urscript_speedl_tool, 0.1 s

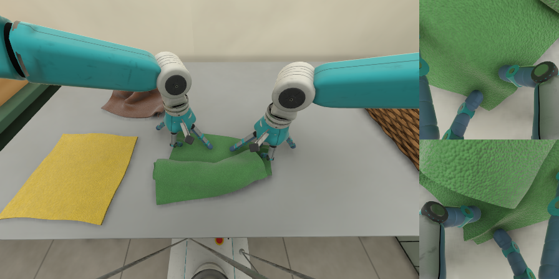R 156 383 239, 0 100 0, -5 0 100, 23, tips 0 -21 120, 89 0 114, 0 16 118, -92 0 112. L -82 382 278, -2 100 0, -38 0 -92, 28, tips 0 22 120, 90 0 114, 0 -19 119, -92 0 112. Base. Head 0 54. Camera 395, 0 81 58, 100 0 0

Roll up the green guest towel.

speedl(in_tool([0.000, 0.000, 0.000, 0.00, 0.00, 0.00]), a=5) # right
rq_move(224) # right
set_thumb([0.000, -0.025, 0.020]) # right
set_index([-0.012, 0.000, 0.007]) # right
set_middle([0.000, 0.040, 0.023]) # right
set_ring([0.024, 0.000, 0.019]) # right
speedl(in_tool([0.000, 0.000, 0.000, 0.00, 0.00, 0.00]), a=5) # left
rq_move(214) # left
set_thumb([0.000, 0.010, 0.006]) # left
set_index([-0.017, 0.000, 0.014]) # left
set_middle([0.000, -0.033, 0.021]) # left
set_ring([0.012, 0.000, 0.012]) # left
set_base([0.000, 0.000, 0.00])
set_head([0.00, 0.00])
